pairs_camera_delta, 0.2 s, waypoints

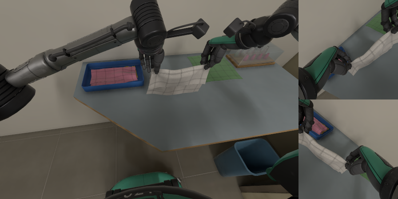R 214 -125 452, -11 61 78, -28 -77 57, 0, tips 15 44 122, 21 55 125, 4 54 124, -13 50 122, -27 52 109. L 26 -104 429, 7 60 80, 0 80 -60, 0, tips 15 -44 122, 21 -57 126, 4 -54 125, -12 -50 121, -28 -52 109. Base. Head -9 46. Camera 470, 2 -60 -80

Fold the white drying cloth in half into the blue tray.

R: position x=-49 y=-31 z=+9 rotation rx=-0.1 ry=+0.8 rz=-0.1 thumb thumb_x=+3 thumb_y=+17 thumb_z=-8 index index_x=-1 index_y=-14 index_z=-6 middle middle_x=+0 middle_y=-4 middle_z=-2 ring ring_x=+0 ring_y=+0 ring_z=+0 little little_x=+0 little_y=+0 little_z=+0 | L: position x=-48 y=-31 z=+10 rotation rx=-0.3 ry=+0.0 rz=-0.1 thumb thumb_x=+2 thumb_y=-18 thumb_z=-8 index index_x=-1 index_y=+14 index_z=-5 middle middle_x=+1 middle_y=+5 middle_z=-2 ring ring_x=+0 ring_y=-1 ring_z=+0 little little_x=+0 little_y=-1 little_z=+0 | base forward=+0 left=-1 turn_left=+0.0 | head pan=-0.2 tilt=+0.0
